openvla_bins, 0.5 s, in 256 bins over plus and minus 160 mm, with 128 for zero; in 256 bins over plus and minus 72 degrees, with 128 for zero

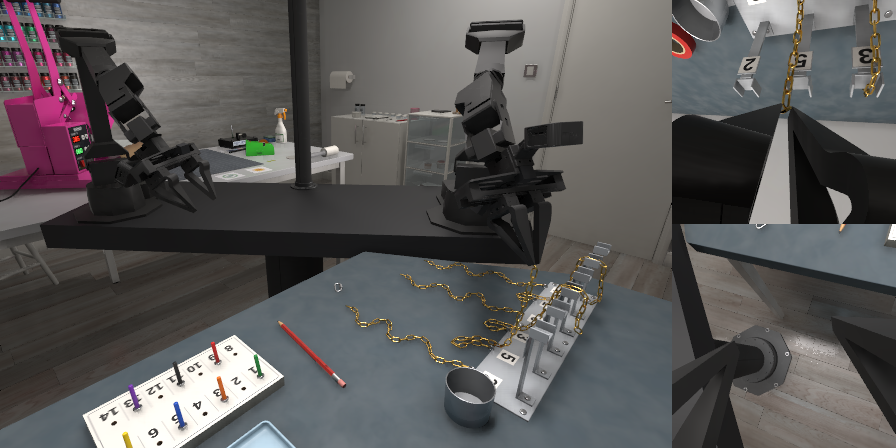R -253 -43 696, 57 80 20, -23 39 -89, 66. L 251 40 475, 20 94 -27, 95 -12 30, 6. Camera 1180, 0 -93 -37

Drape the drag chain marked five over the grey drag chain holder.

128 128 128 128 128 128 255 133 131 122 128 128 127 0
